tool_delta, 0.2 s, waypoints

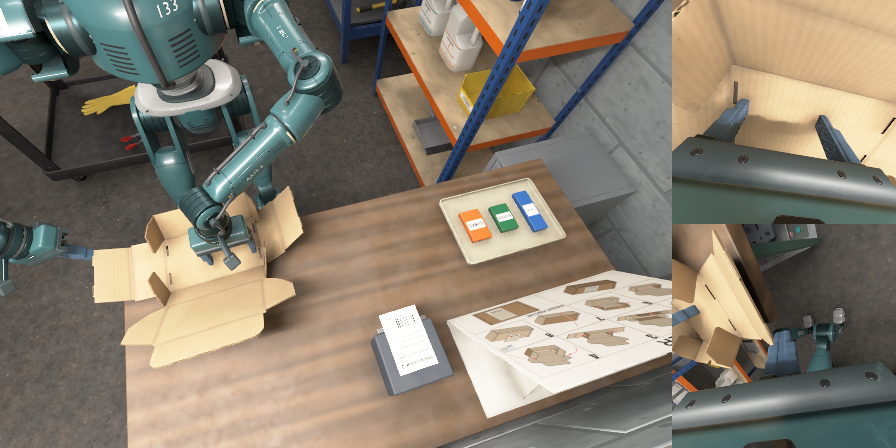R -522 733 287, 48 86 15, -86 50 -11, 0. L -224 758 304, 0 100 -1, -95 0 -31, 88. Base. Camera 1623, 2 89 45, 100 -2 0

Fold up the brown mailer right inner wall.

R500463483500500500501 L499499516500499500501 B500500500
